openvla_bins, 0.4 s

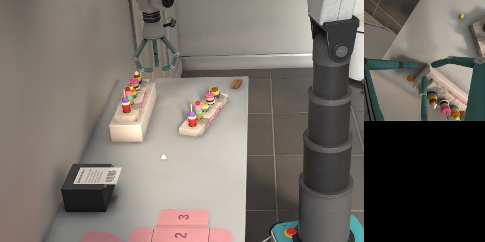R -83 -161 2123, 8 87 48, 7 48 -87, 38, tips 0 -25 167, 22 13 167, -22 13 167. Base. Camera 964, -8 -87 -49

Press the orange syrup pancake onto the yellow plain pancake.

67 143 135 125 78 102 56 128 128 128 128 128 128 128 128 128 128 128 128
